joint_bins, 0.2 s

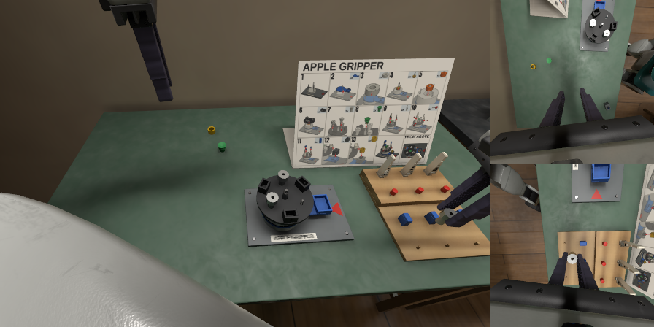R joints 100 44 -103 91 -83 84 -65, 506 -244 123, 0 0 -100, 94 34 0, 23. L joints 122 63 -93 103 -69 111 -5, 399 329 308, 0 0 -100, -75 -66 0, 39. Torso joints 396. Base. Camera 140 35 512, 59 29 -76, 44 -90 0

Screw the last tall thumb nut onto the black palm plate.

128 117 134 136 129 131 90 0 128 128 128 128 128 128 128 77 128 128 128 128
